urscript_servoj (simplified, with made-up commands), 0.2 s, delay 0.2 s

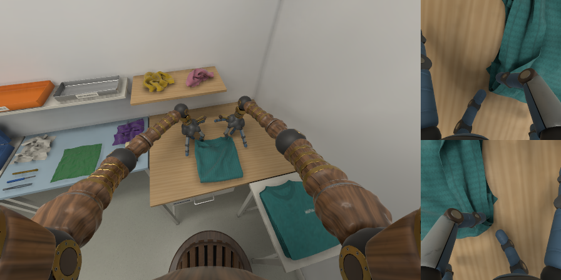R joints 16 59 -69 38 69 -76 61, 838 -138 824, -6 24 -97, 71 -67 -21, 36, tips 0 -28 179, 145 0 158, 0 28 179, -146 0 158. L joints 25 50 -69 62 56 -76 98, 802 99 824, 5 -23 -97, -37 -91 20, 36, tips 0 28 179, 146 0 158, 0 -28 179, -146 0 158. Torso joints 459. Base. Head 0 52. Camera 115 0 1696, 61 0 -79, 0 -100 0
right: servoj([0.2768, 1.0231, -1.1985, 0.6613, 1.2104, -1.3286, 1.0593])
right: rq_move(208)
right: set_thumb([0.000, -0.028, 0.179])
right: set_index([0.145, 0.000, 0.158])
right: set_middle([0.000, 0.028, 0.179])
right: set_ring([-0.146, 0.000, 0.158])
left: servoj([0.4290, 0.8687, -1.2097, 1.0799, 0.9744, -1.3348, 1.7103])
left: rq_move(208)
left: set_thumb([0.000, 0.028, 0.179])
left: set_index([0.146, 0.000, 0.158])
left: set_middle([0.000, -0.028, 0.179])
left: set_ring([-0.146, 0.000, 0.158])
set_torso([0.459])
set_base([0.000, 0.000, 0.0000])
set_head([-0.0008, 0.9090])

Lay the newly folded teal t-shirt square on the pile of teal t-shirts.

right: servoj([0.2860, 1.0189, -1.2016, 0.6795, 1.2060, -1.3318, 1.0684])
right: set_index([0.146, 0.000, 0.158])
right: set_middle([0.000, 0.029, 0.179])
right: set_ring([-0.146, 0.000, 0.157])
left: set_thumb([0.000, 0.027, 0.179])
left: set_middle([0.000, -0.029, 0.179])
left: set_ring([-0.145, 0.000, 0.158])
set_head([0.0003, 0.9090])
